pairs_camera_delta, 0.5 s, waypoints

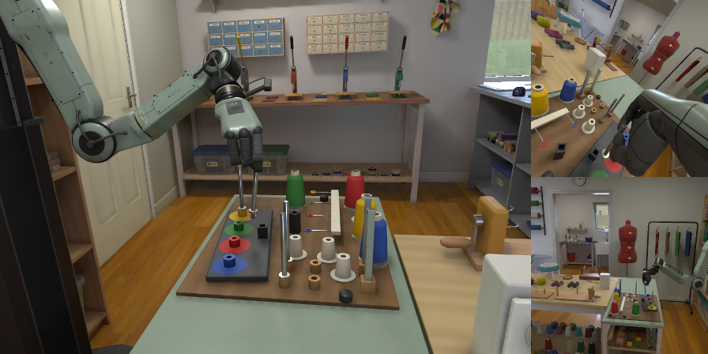R -22 -10 817, 16 95 25, 17 23 -96, 0, tips 23 43 128, 24 68 131, 8 52 81, -13 50 73. Camera 1282, -4 -95 -31

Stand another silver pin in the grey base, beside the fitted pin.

position x=-21 y=-2 z=+15 rotation rx=-2.0 ry=-20.8 rz=-4.7 thumb thumb_x=+1 thumb_y=+4 thumb_z=-1 index index_x=+1 index_y=-4 index_z=-2 middle middle_x=+0 middle_y=+1 middle_z=-3 ring ring_x=+0 ring_y=+1 ring_z=-4
